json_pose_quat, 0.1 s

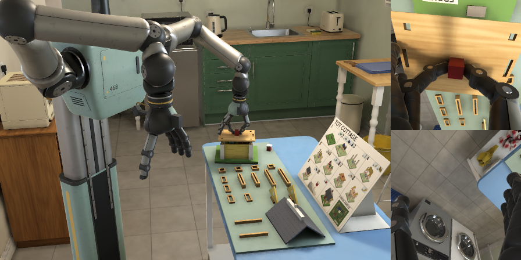R 496 -253 1242, 0 0 -100, 0 100 0, 126, tips 0 -75 145, 23 74 147, 0 74 147, -23 74 147. L 215 612 945, -5 -3 -100, 87 49 -6, 14, tips 0 17 144, 23 -79 145, 0 -15 146, -23 -79 145. Base. Camera 1114 -978 1722, -54 75 -39, 82 57 -3
{"right": {"position": [0.496, -0.253, 1.242], "rotation": [0.001, 0.000, -1.000, 0.000], "gripper": 0.126, "thumb": [0.000, -0.075, 0.145], "index": [0.023, 0.074, 0.147], "middle": [0.000, 0.074, 0.147], "ring": [-0.023, 0.074, 0.147]}, "left": {"position": [0.215, 0.612, 0.945], "rotation": [0.015, -0.505, -0.863, 0.026], "gripper": 0.014, "thumb": [0.000, 0.017, 0.144], "index": [0.023, -0.079, 0.145], "middle": [0.000, -0.015, 0.146], "ring": [-0.023, -0.079, 0.145]}, "base": [0.000, 0.000, 0.000]}

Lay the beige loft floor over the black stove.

{"right": {"rotation": [0.000, 0.000, -1.000, 0.000]}, "left": {"position": [0.215, 0.611, 0.943], "gripper": 0.001, "thumb": [0.000, 0.001, 0.137], "middle": [0.000, 0.008, 0.135]}}
